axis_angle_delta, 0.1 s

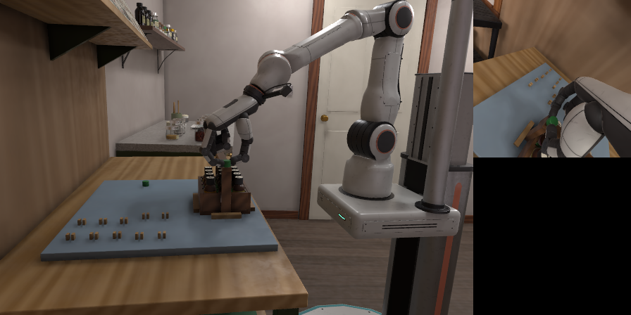R 535 133 153, 1 1 -100, 98 18 1, 5, tips 23 47 153, 30 83 156, 9 64 89, -15 61 80, -31 59 72. Base. Camera 626 1004 365, -13 -97 -21, -99 13 2

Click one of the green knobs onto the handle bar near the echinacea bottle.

position: -0.2 0.0 -1.3; rotation: -0.41 0.91 0.01 0.6; gripper: 0.0; thumb: 0.4 1.8 -0.7; index: 0.0 -1.7 -0.9; middle: 0.0 -0.1 0.0; ring: 0.0 0.0 0.0; little: 0.1 0.0 0.0
base: 0.0 0.0 0.0
